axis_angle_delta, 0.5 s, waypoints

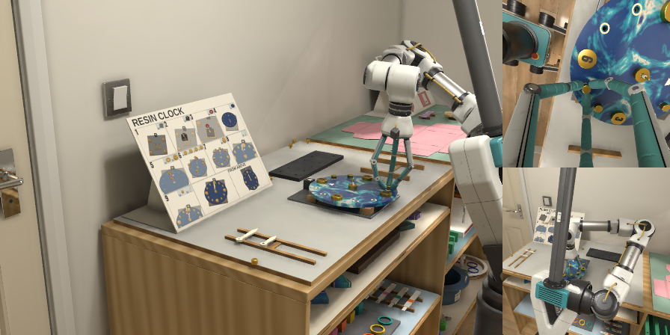R 339 54 888, 7 1 -100, 98 -16 7, 11, tips 0 -11 199, 10 5 199, -11 7 199. Base. Camera -316 1467 1418, 60 -74 -30, -78 -63 0

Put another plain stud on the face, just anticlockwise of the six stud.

position: 0.0 0.0 0.0; gripper: 1.8; thumb: 0.0 -0.5 0.0; index: 0.3 0.1 0.0; middle: -0.3 0.2 0.0
base: 0.0 0.0 0.0
